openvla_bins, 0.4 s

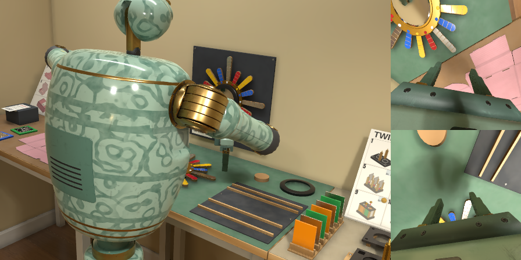R 111 128 1585, -5 95 32, -7 32 -95, 63. L -240 1 1682, -5 95 32, -99 0 -17, 67. Base. Camera 667, 5 -95 -31

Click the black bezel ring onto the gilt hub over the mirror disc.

204 137 112 128 128 128 146 128 128 128 128 128 128 156 128 128 128
